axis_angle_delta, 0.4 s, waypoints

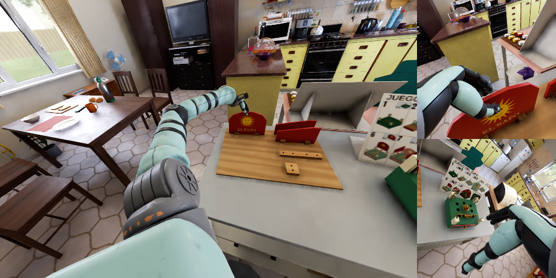R 445 -120 534, 0 0 -100, 100 0 0, 81, tips 13 -10 103, 18 89 104, 3 90 105. L 563 637 166, 39 -32 -87, -64 -77 0, 26, tips 12 -20 104, 18 -59 105, 4 -59 105. Base. Head 64 36. Camera 100 81 575, 27 72 -63, 89 -44 -12

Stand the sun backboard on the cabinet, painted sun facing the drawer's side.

right position: 0.0 0.0 0.0; rotation: 0.87 -0.49 -0.06 0.1
left position: 0.3 -0.3 -1.3; rotation: 0.95 0.23 0.21 0.1; gripper: 2.6; thumb: 0.0 0.0 0.0; index: 0.0 0.0 0.0; middle: 0.0 0.0 0.0
base: 0.0 0.0 0.0
head: -0.1 0.0
